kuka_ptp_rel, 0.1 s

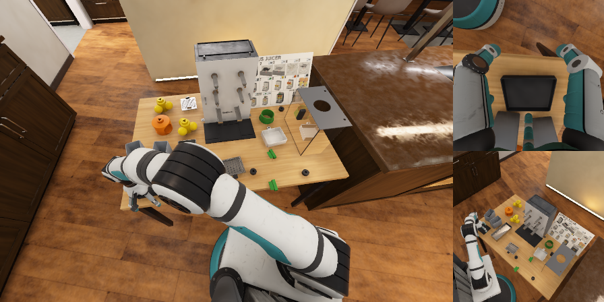R joints -82 51 80 -1 48 18, 147 626 50, 1 0 -100, 43 90 1, 148, tips 0 -82 147, 77 -25 147, 48 66 147, -48 66 147, -77 -25 147. Torso joints 604. Base. Head 16 58. Camera 6 209 815, 51 14 -85, 28 -96 0

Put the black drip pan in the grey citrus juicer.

PTP_REL {A1 0.03, A2 0.92, A3 -0.33, A4 -0.01, A5 -0.59, A6 -0.01}
